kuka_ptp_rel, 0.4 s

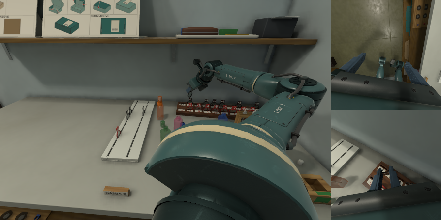R joints 77 124 -79 83 -86 45 -12, 228 -806 128, 53 -49 -69, -51 -84 20, 19. L joints 129 25 -114 69 124 -98 39, 520 169 247, 0 0 -100, 0 -100 0, 110. Torso joints 252. Base. Head -67 29. Camera 65 -83 406, 34 -80 -49, -92 -39 0

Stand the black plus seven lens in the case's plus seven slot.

R: PTP_REL {A1 -0.21, A2 7.51, A3 -1.98, A4 -1.69, A5 -0.32, A6 1.45, A7 9.14}
R: GRIP(15.9)
L: PTP_REL {A1 0.02, A2 -0.03, A3 0.01, A4 -0.07, A5 0.02, A6 -0.06, A7 -0.02}
